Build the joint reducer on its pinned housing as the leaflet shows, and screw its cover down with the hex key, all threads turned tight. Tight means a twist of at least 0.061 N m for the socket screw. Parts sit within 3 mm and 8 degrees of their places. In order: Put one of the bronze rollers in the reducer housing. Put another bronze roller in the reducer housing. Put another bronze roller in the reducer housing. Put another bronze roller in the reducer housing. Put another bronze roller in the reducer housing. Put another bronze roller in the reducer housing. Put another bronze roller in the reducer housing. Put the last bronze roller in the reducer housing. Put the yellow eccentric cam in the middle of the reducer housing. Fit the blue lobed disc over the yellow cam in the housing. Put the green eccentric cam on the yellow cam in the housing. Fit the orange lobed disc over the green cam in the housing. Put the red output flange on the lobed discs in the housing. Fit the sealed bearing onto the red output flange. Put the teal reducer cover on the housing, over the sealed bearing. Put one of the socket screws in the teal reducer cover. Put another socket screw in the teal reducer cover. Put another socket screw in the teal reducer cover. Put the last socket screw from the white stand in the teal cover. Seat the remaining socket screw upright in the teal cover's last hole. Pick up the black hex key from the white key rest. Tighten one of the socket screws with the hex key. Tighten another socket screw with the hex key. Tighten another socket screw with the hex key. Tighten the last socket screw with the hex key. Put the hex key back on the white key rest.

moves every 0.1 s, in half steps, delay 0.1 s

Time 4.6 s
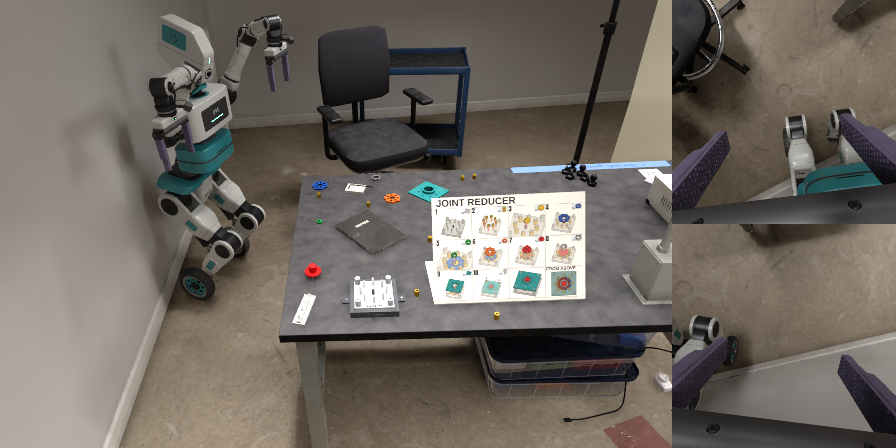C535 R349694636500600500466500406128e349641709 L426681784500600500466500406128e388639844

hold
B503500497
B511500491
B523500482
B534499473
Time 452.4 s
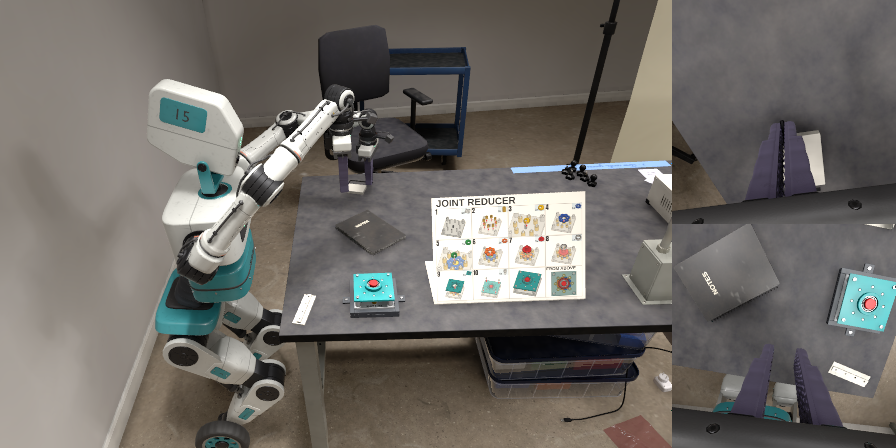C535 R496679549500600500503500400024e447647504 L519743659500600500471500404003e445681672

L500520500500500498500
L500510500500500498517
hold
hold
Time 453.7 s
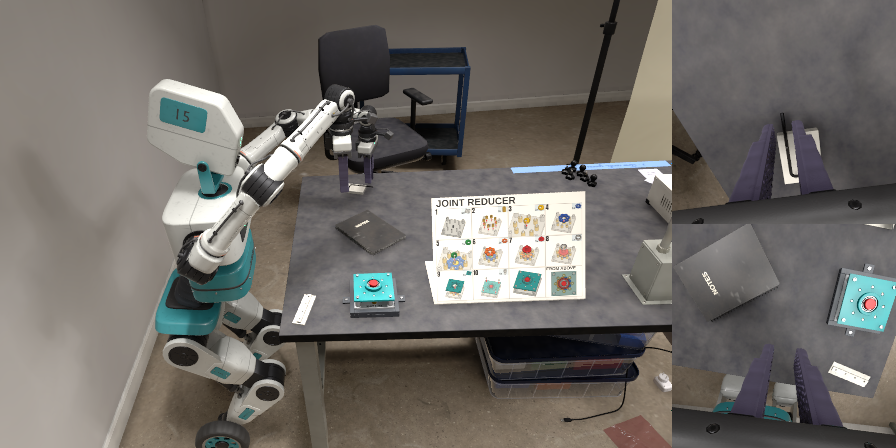C535 R496679549500600500503500400024e447647504 L519733659501600500471500404020e445676670

L500428500e508472473
L500454498
L500480500
hold
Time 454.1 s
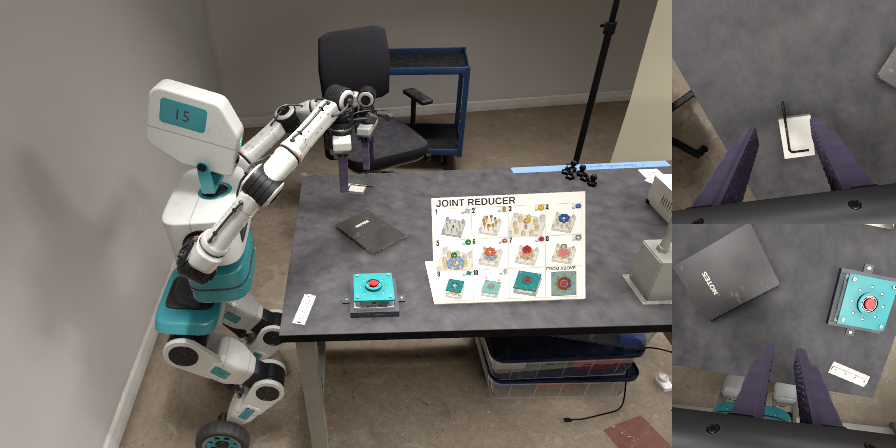C535 R496679549500600500503500400024e447647504 L519719659501600500471500404060e446672666

hold
L500500500
hold
hold
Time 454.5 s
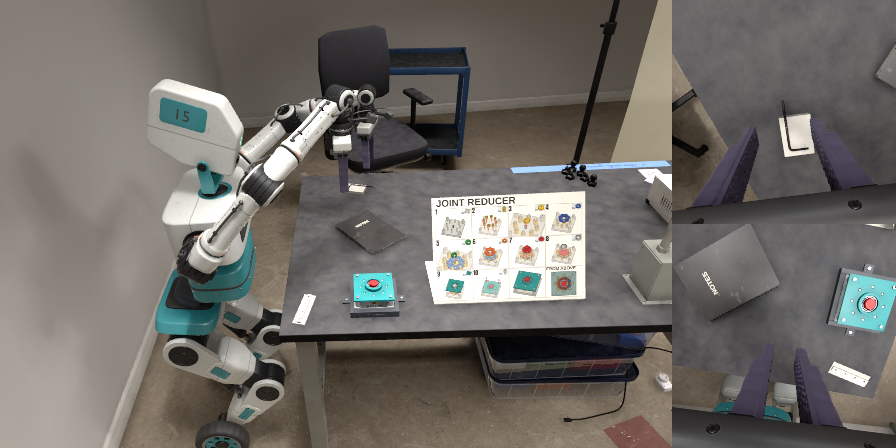C535 R496679549500600500503500400024e447647504 L518719659500600500471500404060e446672666

hold
hold
hold
hold
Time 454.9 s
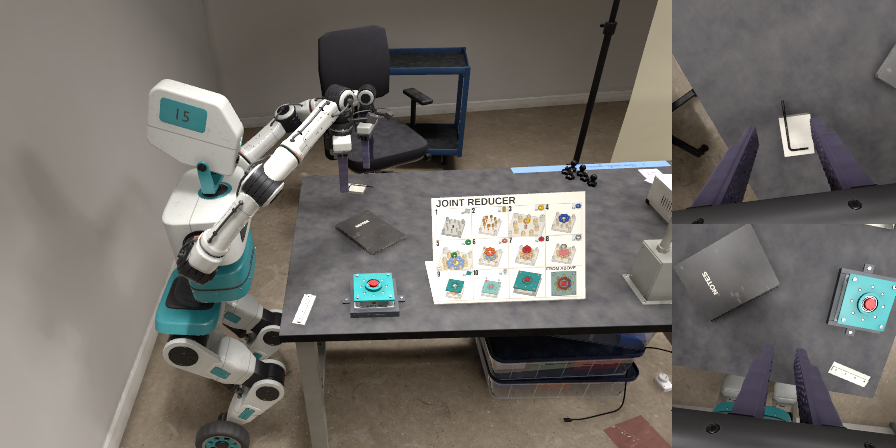C535 R496679549500600500503500400024e447647504 L519719659500600500471500404060e446672666

done
